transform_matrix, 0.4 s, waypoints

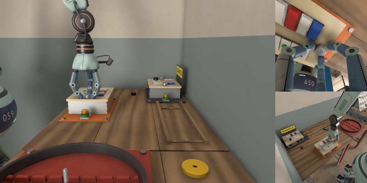R 343 30 77, 0 0 -100, -10 -100 0, 32, tips 0 -24 147, 20 12 146, -21 12 147. Base. Camera 464 -718 271, 8 97 -24, 100 -8 0
matrix: 0.995 -0.097 -0.003 0.343 -0.097 -0.995 -0.001 0.030 -0.003 0.001 -1.000 0.077; gripper: 0.032; thumb: 0.000 -0.024 0.147; index: 0.020 0.012 0.146; middle: -0.021 0.012 0.147
base: 0.000 0.000 0.000

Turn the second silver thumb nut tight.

matrix: 0.995 -0.097 -0.003 0.343 -0.097 -0.995 -0.001 0.030 -0.003 0.002 -1.000 0.077; gripper: 0.017; thumb: 0.000 -0.016 0.147; index: 0.014 0.009 0.146; middle: -0.014 0.007 0.147
